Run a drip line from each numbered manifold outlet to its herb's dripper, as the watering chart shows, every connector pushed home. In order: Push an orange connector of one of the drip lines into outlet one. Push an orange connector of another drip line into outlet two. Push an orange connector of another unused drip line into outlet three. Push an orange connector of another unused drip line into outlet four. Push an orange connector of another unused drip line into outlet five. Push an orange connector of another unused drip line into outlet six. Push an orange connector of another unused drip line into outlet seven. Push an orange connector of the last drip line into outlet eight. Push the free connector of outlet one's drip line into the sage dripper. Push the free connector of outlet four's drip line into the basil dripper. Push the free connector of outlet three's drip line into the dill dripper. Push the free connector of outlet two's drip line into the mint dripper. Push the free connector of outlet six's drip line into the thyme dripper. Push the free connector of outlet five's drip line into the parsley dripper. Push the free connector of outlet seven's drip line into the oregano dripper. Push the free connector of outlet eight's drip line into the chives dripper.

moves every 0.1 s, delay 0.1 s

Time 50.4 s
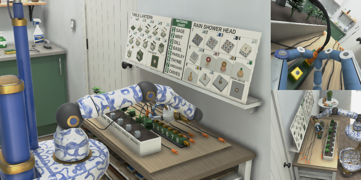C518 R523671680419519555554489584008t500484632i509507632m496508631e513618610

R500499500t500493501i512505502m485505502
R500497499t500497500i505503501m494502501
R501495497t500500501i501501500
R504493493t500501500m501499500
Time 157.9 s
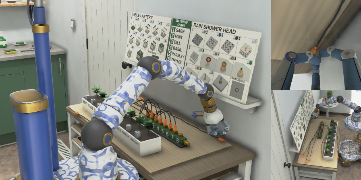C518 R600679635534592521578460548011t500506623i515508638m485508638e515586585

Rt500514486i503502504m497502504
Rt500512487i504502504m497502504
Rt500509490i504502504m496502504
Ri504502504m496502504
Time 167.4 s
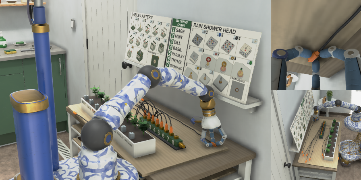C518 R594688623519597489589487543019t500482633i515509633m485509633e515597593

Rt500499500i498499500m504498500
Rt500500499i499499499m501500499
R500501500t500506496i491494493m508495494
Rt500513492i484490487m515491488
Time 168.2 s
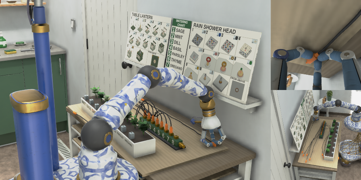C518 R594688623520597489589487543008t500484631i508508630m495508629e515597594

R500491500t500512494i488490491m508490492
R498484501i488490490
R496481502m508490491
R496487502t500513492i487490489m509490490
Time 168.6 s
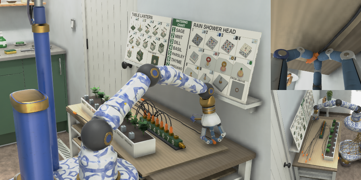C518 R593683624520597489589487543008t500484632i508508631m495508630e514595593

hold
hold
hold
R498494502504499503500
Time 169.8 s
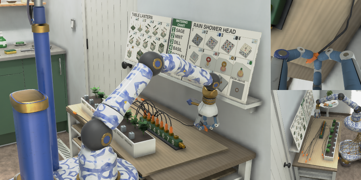C518 R582668629498597525587490548008t500485632i508508632m495508631e516580578

R479484499517495510500
R479485498517495510500
R479486498516495510500
R479489497516495510500
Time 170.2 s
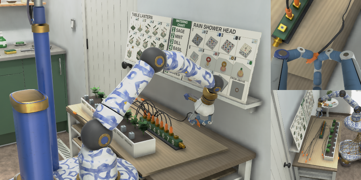C518 R573661629482587547585490551008t500485632i508508632m496508631e518574567

R479491496517494510500
R479493495517494510500
R480494495517494510500
R480497495517493509500
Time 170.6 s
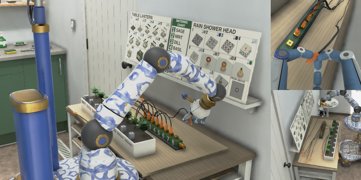C518 R564657628467570563582488555007t500485632i508508632m496508631e520572559

R481500494517493509500e514510490
R483503494516493510500
R485505494516493510500
R486507495516492509500
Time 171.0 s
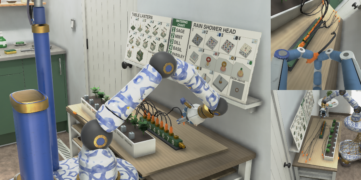C518 R555657626453549573578485560007t500485632i508508632m496508631e526575554

R487509495515492508500t500516489i483487483m513487485
R489511495515492509500t500515491i484488486m511488487
R491512495515491509500t500516490i484487485m512487486
R494511496512492507500t500514491i485488487m510489488
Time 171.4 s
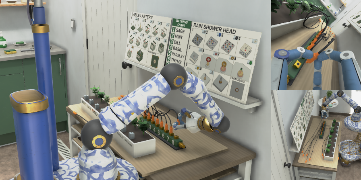C518 R550660624439526575573480565008t500485632i508508632m495508631e535585551

R496509498509493505500t500513492i486489488m510489489
R498505499505496503500
hold
hold
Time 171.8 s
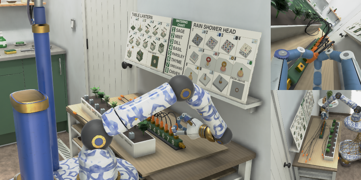C518 R548663623432514572569477569008t500485632i508508632m495508631e541595551

hold
hold
hold
hold
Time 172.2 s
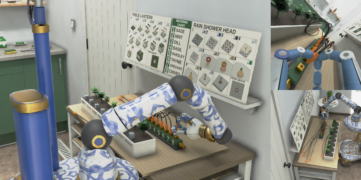C518 R548663623432514572569478569008t500485632i508508632m495508631e542596551

hold
hold
hold
hold
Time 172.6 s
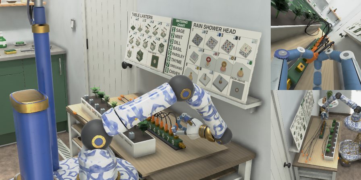C518 R548663623432514572569478569008t500485632i508508632m495508631e542596551

hold
R500507498501500501500
R501513497502499501500
R501513499
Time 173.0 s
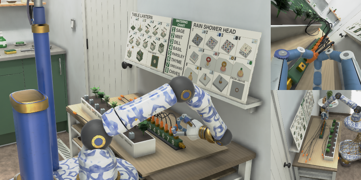C518 R548665623432512572569478569008t500485632i508508632m495508631e542597551

R500508502
R499505503
R499504503
R500505502
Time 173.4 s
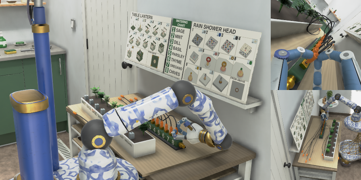C518 R548669623431512572568477569008t500485632i508508632m495508631e544601551

R500506500
R500505500t500515491i484488486m512488487
Rt500517489i483487483m513487485
R500502500t500518488i481486481m515486483
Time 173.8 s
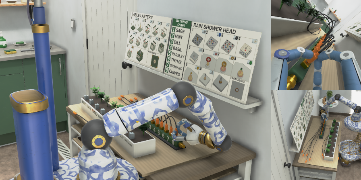C518 R548670624431512572568477569008t500485632i508508632m496508631e544602552

hold
R501503500
R501505500
R500508500
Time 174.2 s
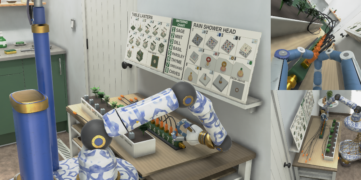C518 R548670624431512572568477569008t500485632i508508632m496508631e544602552

R501510500
R501511501
hold
hold
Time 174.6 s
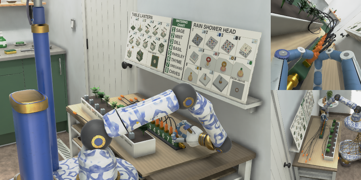C518 R548672623431511572568477569008t500486632i509508632m497509631e545604552

hold
R500503501
R500500501
R500498501
R500497501
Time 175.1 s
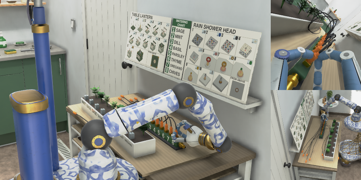C518 R548672623431512572568477569008t500485632i509508632m496508631e545603552

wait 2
R500499501m516487482
R500500501t500512491i488490487m509491488
Rt500501498i501497496m496499497
Rt500493500i511503500m487504501
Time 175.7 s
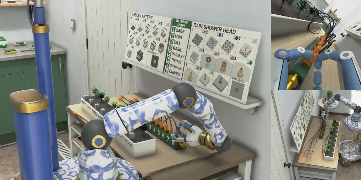C518 R548671623431512572568477569007t500485632i508508632m496508631e545603552

Rt500492500i513504501m485505502
R500499500t500493501i513504502m487503503
R500497499i506502501m494501501
R501495497t500500501i501500500
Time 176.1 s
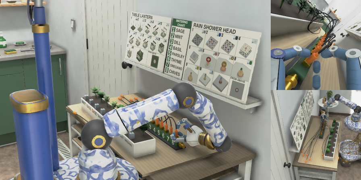C518 R548671624431512572568477569028t500477632i519511632m482512632e545603552

R504493493t500501500i499500500
R506492489500501501500
R505493490499503504500
R503494493499506507500
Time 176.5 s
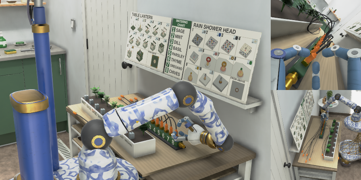C518 R550669621432512572569477569031t500477633i521512632m480512632e544601550

R503494493498508511500
R504493492497510514500
R505491491497511515500e499493490
R504490490497511515500
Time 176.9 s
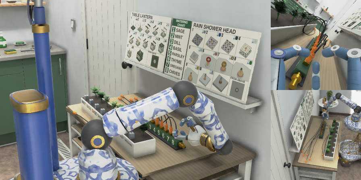C518 R552666618439504579579490561030t500477633i520512632m480512632e544599545

R504490490497511515500
R505489490497511515500
R504488490497511515500
R504487490497511515500
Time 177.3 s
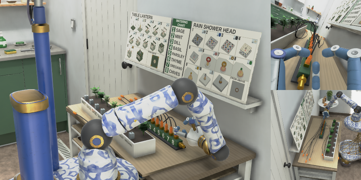C518 R554661614453496588588512547030t500477633i520512632m480512632e543595541

R504486491497511515500
R504485491497511515500
R504485492497511514500
R504485493497511514500
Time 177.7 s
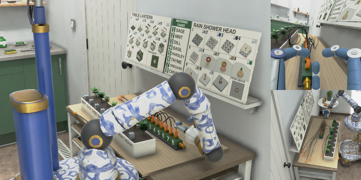C518 R556655610470492595589533531030t500477633i520512632m480512632e540588536

R503484494497511515500
R502483495497511515500
R502482496497511515500
R502481498497511515500
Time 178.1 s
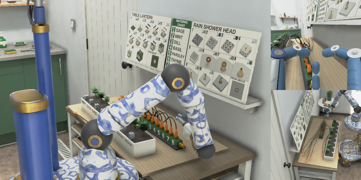C518 R558648608488492599584553515030t500477633i520512632m480512632e534579533

R501481499497512515500
R500481501497512515500
R499481502497511514500
R498482504497511514500
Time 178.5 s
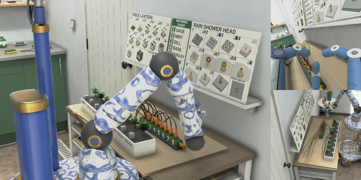C518 R559640607507496600571571498030t500477633i520512632m480512632e523569532

R498482505497511515500
R498482507497511515500
R497482509497511514500
R496483510497512514500
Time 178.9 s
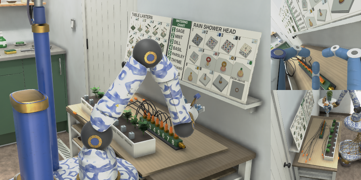C518 R559633610522503597552584485030t500477633i520512632m480512632e509559534

R495484511496512515500
R495485512496511515500
R495487513497511514500
R495489514497512514500
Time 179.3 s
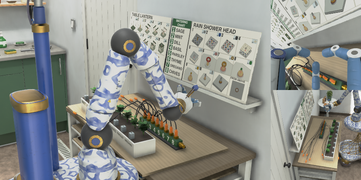C518 R558626614536514592530592474030t500477633i520512632m480512632e491551537

R494490515496512515500
R494491514496511515500
R495494511497510512500
R497497508497507509500
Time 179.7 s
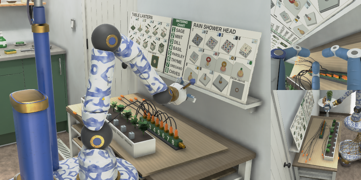C518 R556622620546527584504594467030t500477633i520512632m480512632e476548538

R498499505498504505500
hold
hold
hold
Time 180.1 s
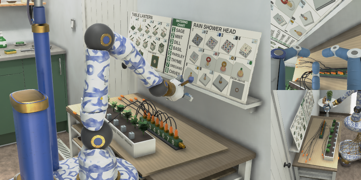C518 R555622622549533580494593465030t500477633i520512632m480512632e472548538

R500497500
R500490500e500491500
R500482500e501482500
R500477500e501477500
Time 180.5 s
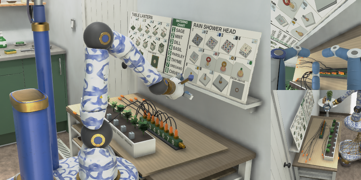C518 R555619623549533580494593465030t500477633i520512632m480512632e472547537

R500477499e500478500
R500480499e502478501
R500488500e503486501
R501496500
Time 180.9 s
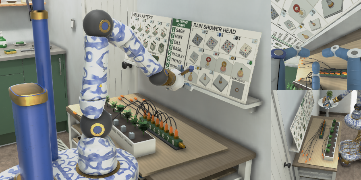C518 R555610622549533580494593465030t500477633i520512632m480512632e472537537

hold
hold
hold
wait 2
B500503500
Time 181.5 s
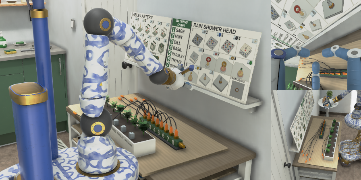C518 R555609622549533580494593465030t500477633i520512632m480512632e472536537

B499507500
B499511500
B498515500
B498519500
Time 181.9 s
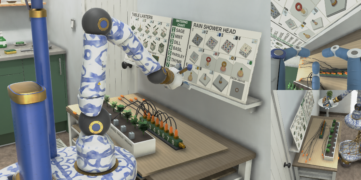C518 R553609625549533580494593465030t500477633i520512632m480512632e471536540

B498523500
B498526500
B497529500
B496532500
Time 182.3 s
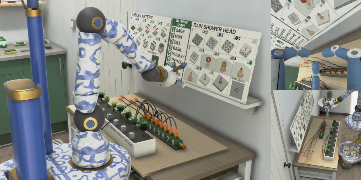C518 R547610633549533580494593465030t500477633i520512632m480512632e465536547

B496536500
B496539500
B496541500
B496543500
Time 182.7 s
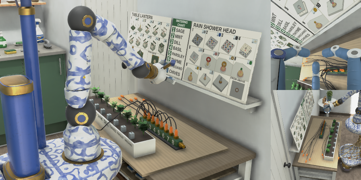C518 R537610645549533580494593465030t500477633i520512632m480512632e456536559

B496546500
B495548500
B495549500
B495550500
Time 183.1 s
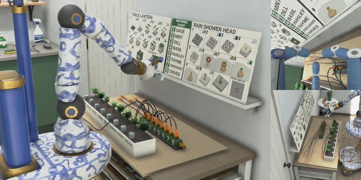C518 R525610661549533580494593465030t500477633i520512632m480512632e444536574

B495551500
B495552500
B495553500
B494553500
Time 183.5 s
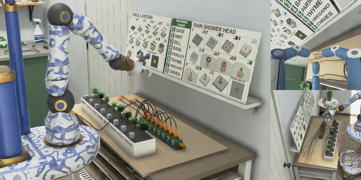C518 R512609678549533580494593465030t500477633i520512632m480512632e431536591

B494552501
B495552501
B495551500
B495551500
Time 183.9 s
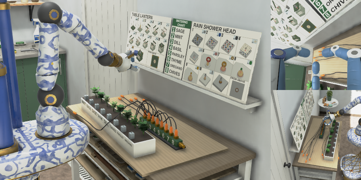C518 R498609696549533580494593465030t500477633i520512632m480512632e417536609

B495549500
B495547500
B495545500
B496544500
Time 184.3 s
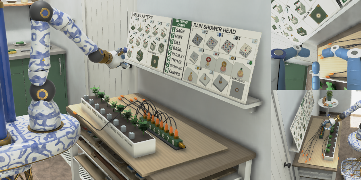C518 R485609713549533580494593465030t500477633i520512632m480512632e404536626

B496541500
B496538500
B496536500
B497533500
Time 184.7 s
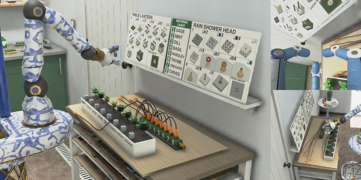C518 R475609726549533580494593465030t500477633i520512632m480512632e393536639

B497529500
B498526500
B498523500
B498519500
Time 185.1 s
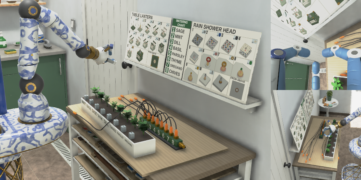C518 R467609736549533580494593465030t500477633i520512632m480512632e386536650

B498515500
B499511500
B499507500
hold
